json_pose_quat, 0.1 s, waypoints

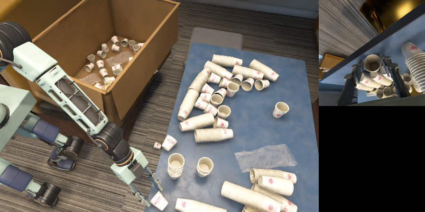R 712 -88 786, 52 -24 -82, 42 91 0, 52. Camera 793 -278 1603, -15 56 -82, 97 26 0
{"arm": {"position": [0.712, -0.088, 0.786], "rotation": [0.292, 0.206, 0.932, -0.065], "gripper": 0.052}}

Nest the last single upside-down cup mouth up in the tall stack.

{"arm": {"position": [0.712, -0.088, 0.793]}}
